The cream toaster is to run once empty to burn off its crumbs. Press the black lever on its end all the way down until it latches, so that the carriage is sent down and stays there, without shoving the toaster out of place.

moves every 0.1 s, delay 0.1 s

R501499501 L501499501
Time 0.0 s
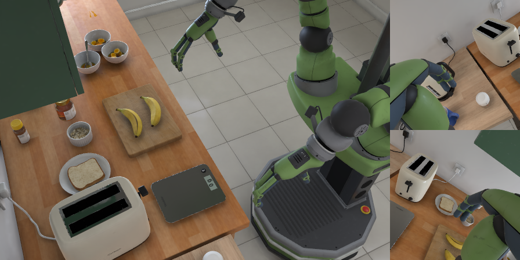C550 R510706492500600500410500457118t515472641i523610644m506610644e590652581 L560714382500600500590500543118t515527641i523390644m506390644e672653429

L497500503
L490503507499500501500
L477507514499499502500
L464512522498498503500
L453516528498498504500
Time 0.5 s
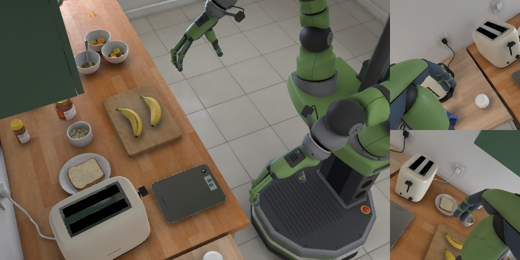C550 R510706492500600500410500457118t515472641i523610644m506610644e590652581 L555715384499600499590501543118t515527641i523390644m506390644e667654428

L448519531498498504500
L446521532498498505500
L445522532497498505500
L446524532497498505500
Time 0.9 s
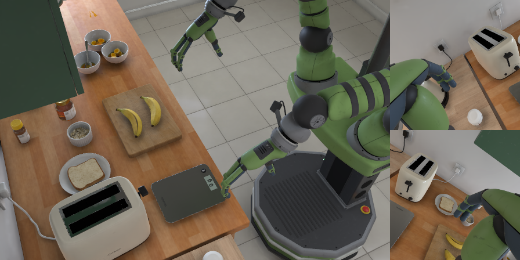C550 R509706492500600500410500457118t515472641i523610644m506610644e590652581 L537722394494600497589506546118t515527641i523390644m506390644e654656428

L446525532497498505500
L446526532497498505500
L447527531497498505500
L447529530498498505500
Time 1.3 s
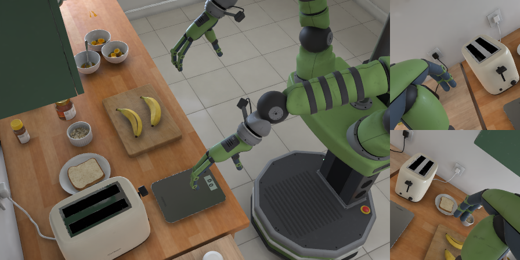C550 R509706492500600500410500457118t515472641i523610644m506610644e590652581 L517732405489599493587513548118t515527641i523390644m506390644e637659431

L448530530498497505500
L449533529497497505500
L450535529497498506500
L455535526
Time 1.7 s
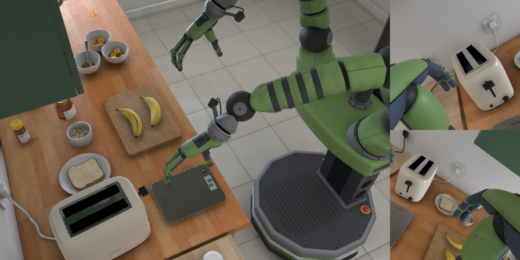C550 R509706492500600500410500457118t515472641i523610644m506610644e590652581 L498743415484598490585518550118t515527641i523390644m506390644e619666440

L461532522498499503500
L472527516499499502500
L481520511
L490512506
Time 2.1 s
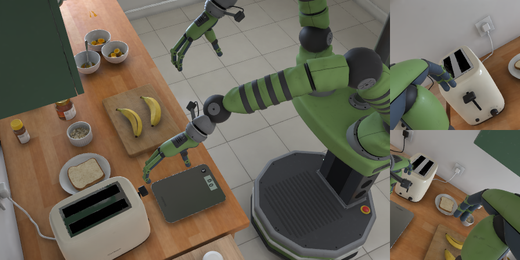C550 R509706492500600500410500457118t515472641i523610644m506610644e590651581 L485754422481598488583522551118t515527641i523390644m506390644e607673446

hold
hold
hold
hold
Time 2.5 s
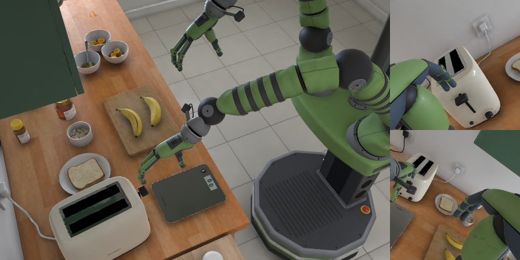C550 R509706492500600500410500457118t515472641i523610644m506610644e590651581 L483756423481597488583523551118t515527641i523390644m506390644e606674447

hold
hold
L503498499
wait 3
L501500500
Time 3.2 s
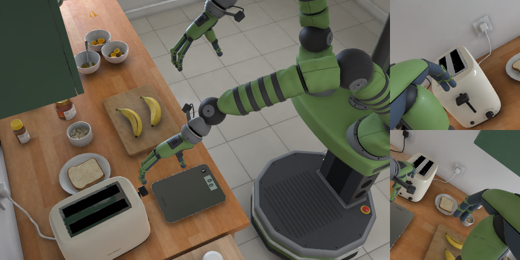C550 R509706492500600500410500457118t515472641i523610644m506610644e590652581 L483756423481597488583523551118t515527641i523390644m506390644e606674447

L501506500
L500513499
L500521499
L500524500
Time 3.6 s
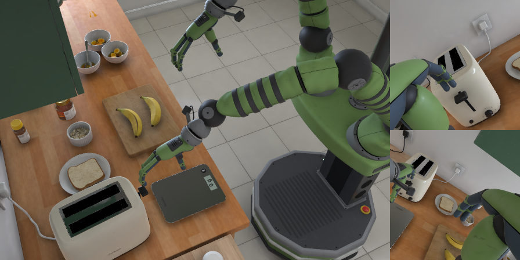C550 R509706492500600500410500457118t515472641i523610644m506610644e590652581 L483760422481597488583523551118t515527641i523390644m506390644e605675447

L501525500
L501523500
L502523499
L502525501
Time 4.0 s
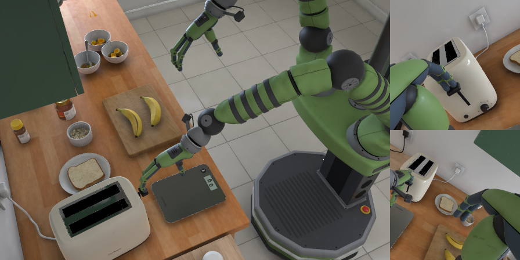C550 R509706492500600500410500457118t515472641i523610644m506610644e590651581 L482768422480597488583523551118t515527641i523390644m506389643e601678450

L502528501e488512506
L501531500500500499500e487513506
L501531500
L502530500
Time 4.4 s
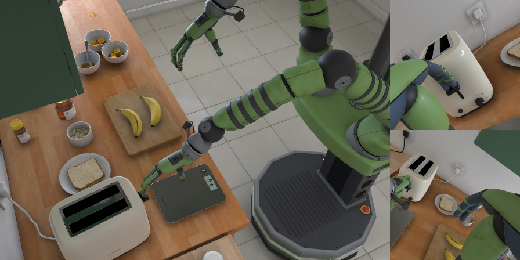C550 R509706492500600500410500457118t515472641i523610644m506610644e590651581 L482777422480597488583524551118t515527641i523390644m506389643e598681454

L502529500m500501501
L502527500
L502523500
L503518500m501501501
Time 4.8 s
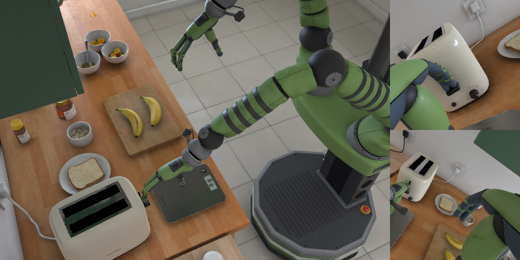C550 R509706492500600500410500457118t515472641i523610644m506610644e590651581 L482786422480597488583523551118t515528641i523390644m506389643e593685459

L503509500
hold
L503508500
hold
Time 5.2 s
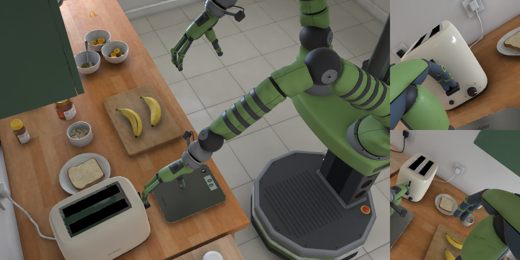C550 R510706492500600500410500457118t515472641i523610644m506610644e590651581 L482786422479597487583525551118t515528641i523389644m506389643e593686462

Lm500502502
L504506500
L504499500
L505489501m500502502
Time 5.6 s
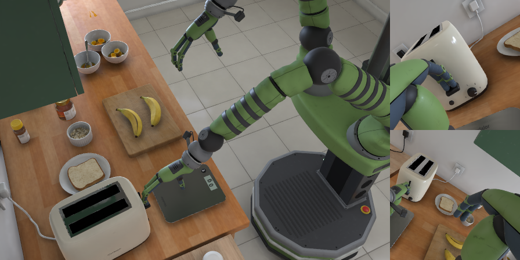C550 R509706492500600500410500457118t515472641i523610644m506610644e590651581 L482786422479597487583525550118t515528641i523389644m506389643e593686462

L509471503
L515453507m500501501
L523442513m500499499
L530443518
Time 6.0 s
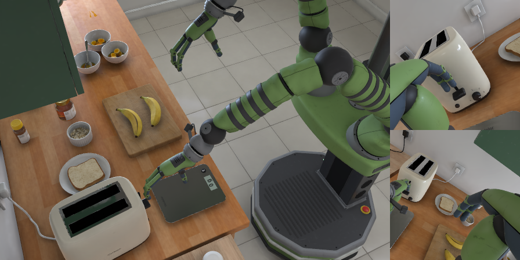C550 R509706492500600500410500457118t515472641i523610644m506610644e590651581 L486773424481597488583523551118t515528641i523389644m506390645e601677455

L537448523
L542454525
L543463525e544468501
L541472523e539475500
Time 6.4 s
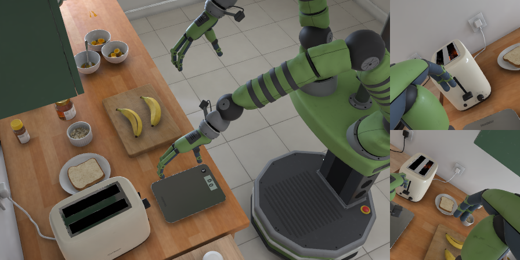C550 R509706492500600500410500457118t515472641i523610644m506610644e590651581 L499757433481597488583523551118t515528641i523390644m506390644e617663456

L532481518
L522488513
L512493507
hold
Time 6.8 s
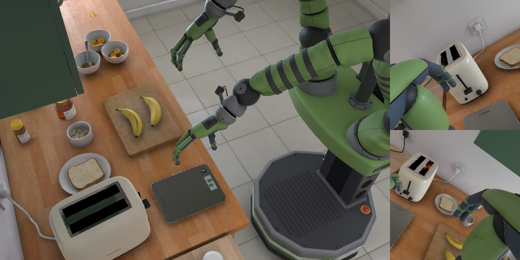C550 R509706492500600500410500457118t515472641i523610644m506610644e590652581 L508752438481597488583523551118t515528641i523390644m506390644e626658456

hold
hold
hold
hold
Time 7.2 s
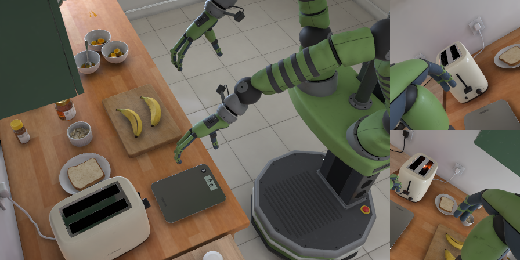C550 R509706492500600500410500457118t515472641i523610644m506610644e590652581 L508752438481597488583522551118t515528641i523389644m506390644e626658456

hold
hold
hold
hold
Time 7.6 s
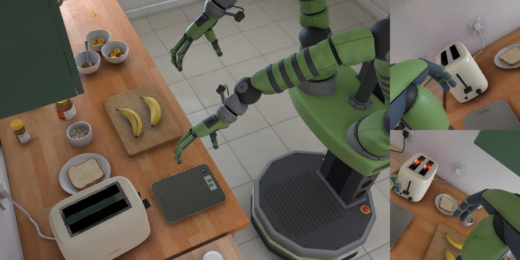C550 R509706492500600500410500457118t515472641i523610644m506610644e590652581 L508752438481597488583522551118t515528641i523389644m506390644e626658456

done
